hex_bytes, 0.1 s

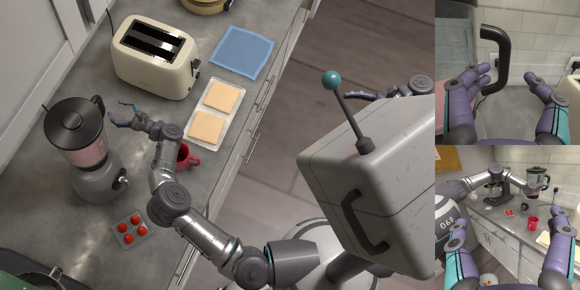R 373 1108 581, -94 7 -33, -33 -5 94, 83, tips 0 -50 96, 8 49 97, -8 49 97. L -238 1224 641, -87 -1 50, 50 0 87, 35, tips 0 23 96, 8 -23 97, -8 -23 97. Camera 1519, 3 92 40, 100 -3 0

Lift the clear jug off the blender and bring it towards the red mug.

8008008008008008000008008008008008008008008008008037FA821800800800940800800800800800800800800800
